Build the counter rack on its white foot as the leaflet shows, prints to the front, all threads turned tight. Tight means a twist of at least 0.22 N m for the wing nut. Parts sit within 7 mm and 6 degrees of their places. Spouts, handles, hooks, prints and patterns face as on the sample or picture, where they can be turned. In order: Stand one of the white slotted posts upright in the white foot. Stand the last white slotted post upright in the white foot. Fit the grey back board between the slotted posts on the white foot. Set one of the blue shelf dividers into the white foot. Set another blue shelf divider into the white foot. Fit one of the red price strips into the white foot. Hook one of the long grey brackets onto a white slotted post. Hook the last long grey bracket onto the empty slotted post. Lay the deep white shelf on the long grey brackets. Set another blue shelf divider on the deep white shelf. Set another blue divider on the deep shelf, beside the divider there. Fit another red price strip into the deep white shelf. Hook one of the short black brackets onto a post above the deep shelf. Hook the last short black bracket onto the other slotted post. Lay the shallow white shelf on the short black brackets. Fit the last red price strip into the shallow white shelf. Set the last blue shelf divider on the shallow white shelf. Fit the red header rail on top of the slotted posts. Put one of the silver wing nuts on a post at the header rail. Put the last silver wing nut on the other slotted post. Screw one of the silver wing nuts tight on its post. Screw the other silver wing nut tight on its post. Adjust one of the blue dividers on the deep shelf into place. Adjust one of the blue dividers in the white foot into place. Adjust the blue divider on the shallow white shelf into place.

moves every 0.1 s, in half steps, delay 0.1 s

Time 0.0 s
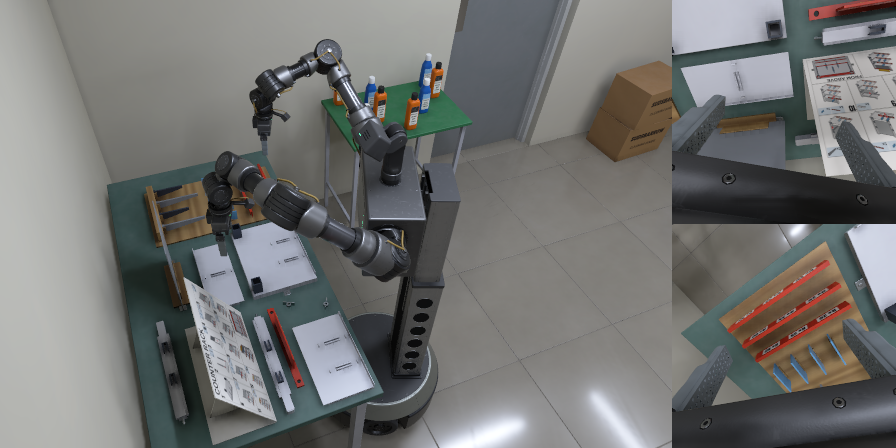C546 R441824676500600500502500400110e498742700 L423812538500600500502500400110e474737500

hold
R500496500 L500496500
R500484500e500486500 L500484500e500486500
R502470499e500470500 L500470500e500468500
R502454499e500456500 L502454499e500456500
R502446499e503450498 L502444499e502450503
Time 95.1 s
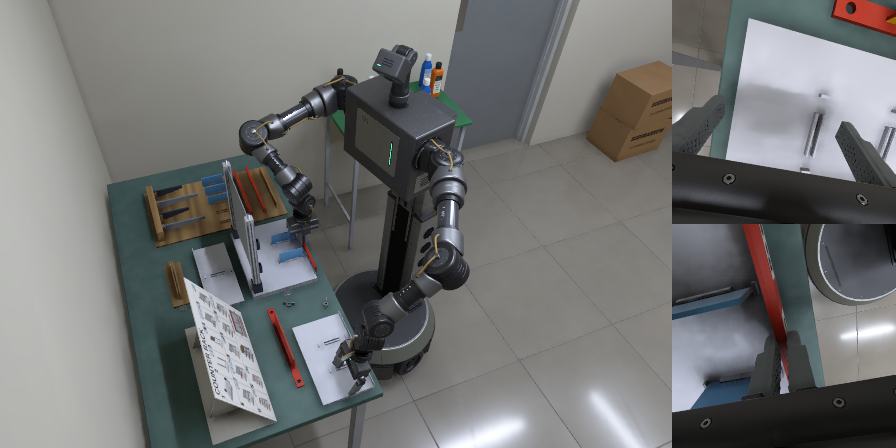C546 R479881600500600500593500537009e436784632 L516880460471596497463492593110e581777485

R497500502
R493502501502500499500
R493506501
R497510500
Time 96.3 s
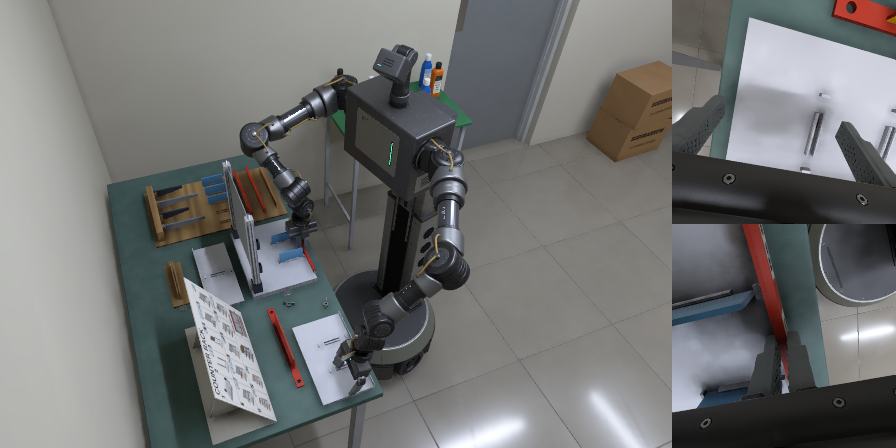C546 R477885600500600501593500537009e436787633 L516880460471596497463492593110e581777485

hold
hold
hold
hold
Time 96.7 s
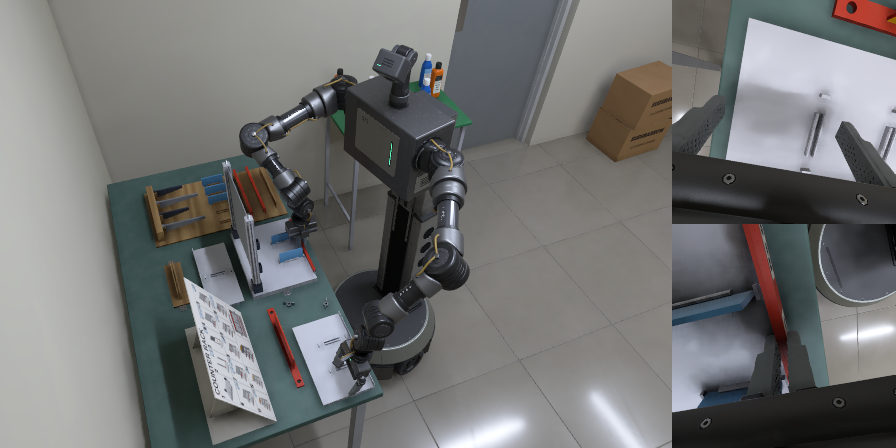C546 R477885600500600501593499537009e436787633 L516880460471596497463492593110e581777485

hold
R501500502500500500515
hold
hold
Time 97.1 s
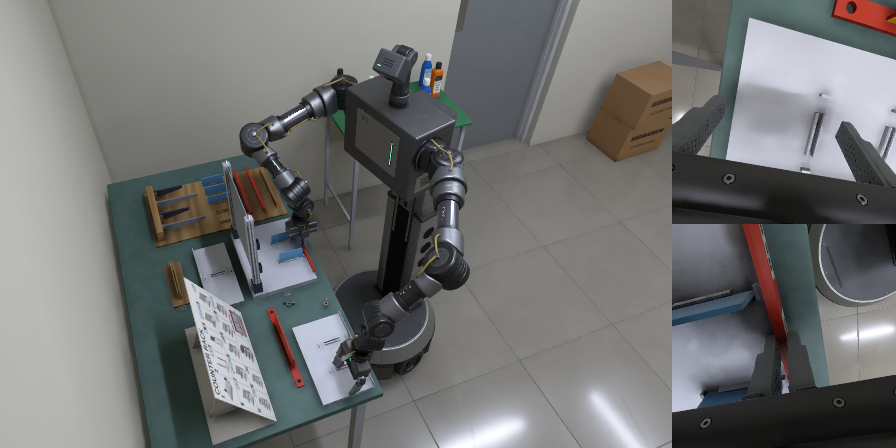C546 R477885600500600501593500537009e436787633 L516880460471596497463492593110e581777485

R498500501
hold
R498492501
R500480500
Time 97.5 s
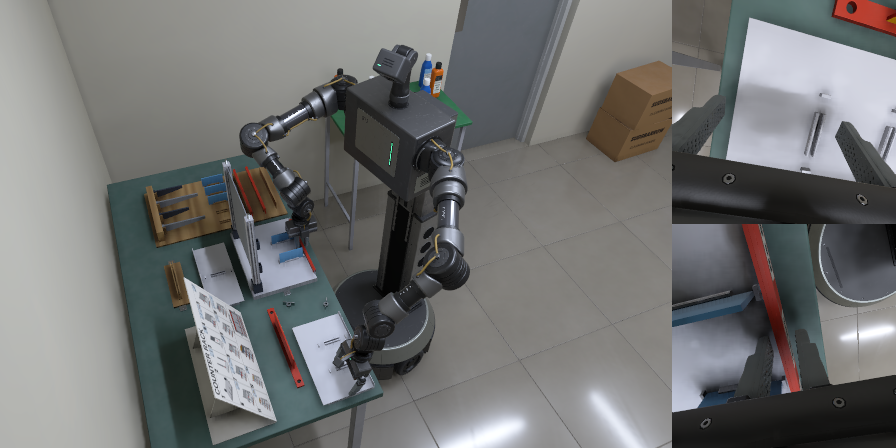C546 R477885600500600501593500537024e436787633 L516880460471596497463492593110e581777485

R500466500
R500458500
R483444511499488506500
R461436525498474514500
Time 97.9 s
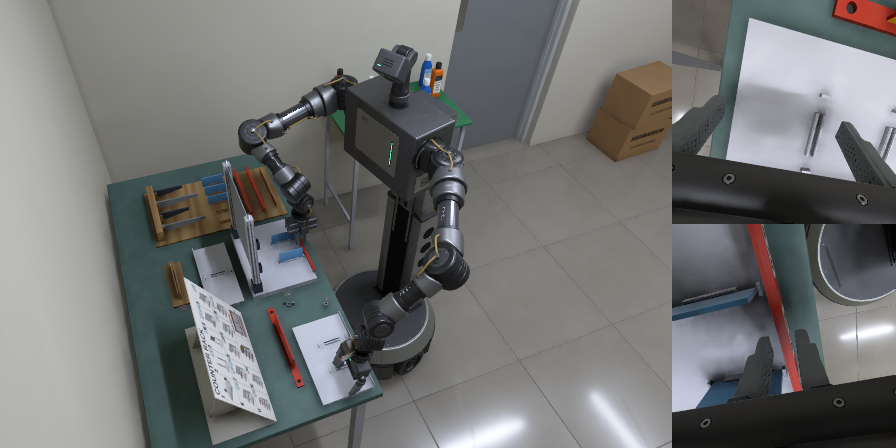C546 R477880600500600501593500537024e435783633 L516880460471596497463492593110e581777485

R434440542498466517500
R413454555499466518500e464442558
R401468565501468517500e461452576
R398478567504468518500
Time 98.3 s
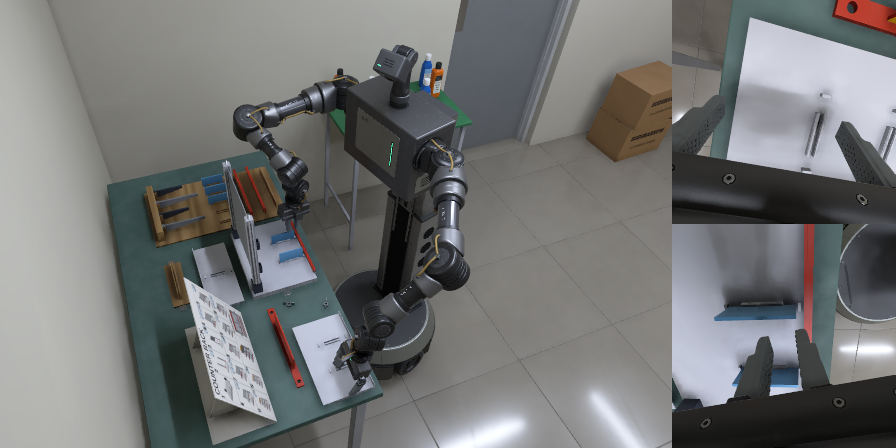C546 R463867609488599498581511558024e428769644 L516880460471596497463492593110e581777485

R396484566507470515500
R396488566508470517500
R395492567508470517500
R395496567509468518500e481488593
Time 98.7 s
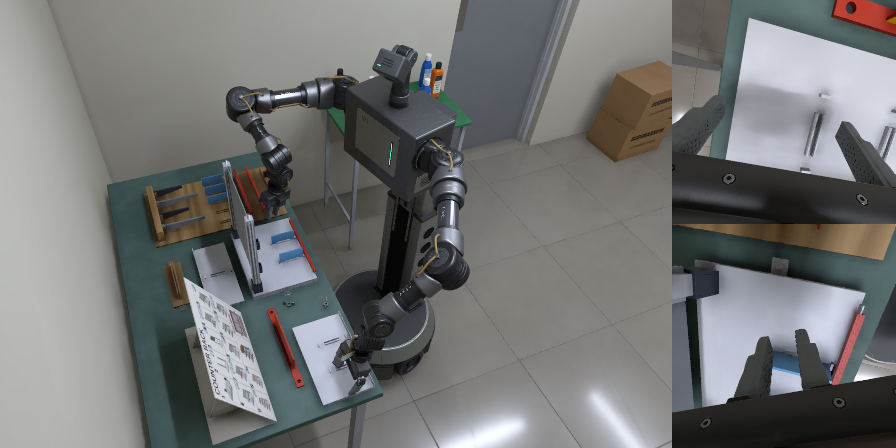C546 R445865620479598498568516572024e423765658 L516880460471596497463492593110e581777485

R392498564509468518500e486490589
R392498559510466520500e491494586
R391498549510466520500e494500581
R394498540510464523500e497508574
